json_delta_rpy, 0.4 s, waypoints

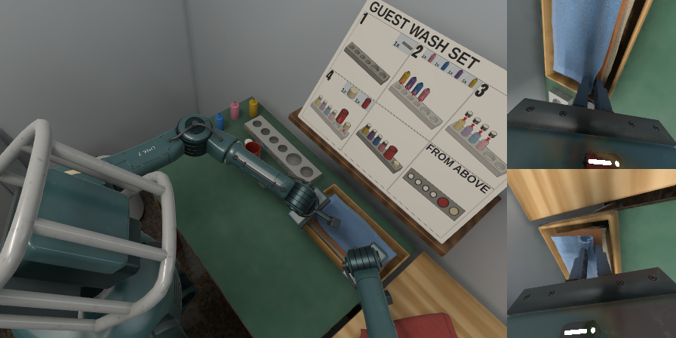R 570 -238 58, 45 0 -90, -90 0 -45, 16. L 570 -42 62, 45 0 -89, -89 1 -45, 11. Base. Camera 112 -287 939, 38 44 -81, 79 -61 4

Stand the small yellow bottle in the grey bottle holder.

{"right": {"position": {"x": -1.7, "y": 0.9, "z": 4.2}, "rotation": {"roll": 0.0, "pitch": 0.4, "yaw": 0.3}, "grip": 0.20}, "left": {"position": {"x": -1.7, "y": -0.1, "z": 4.4}, "rotation": {"roll": 0.0, "pitch": 0.7, "yaw": 0.0}, "grip": 0.21}, "base": {"forward": 0.0, "left": 0.1, "turn_left": 0.0}}
